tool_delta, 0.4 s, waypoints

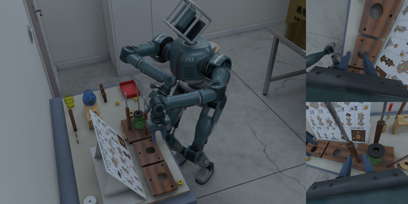R -71 1091 1303, -58 64 -50, -65 0 76, 32. L -22 1092 1114, 0 100 0, -95 0 -32, 39. Base. Camera 1252, -3 61 79, 100 5 0

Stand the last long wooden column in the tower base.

R508617404500500500505 L500500500 B500500500
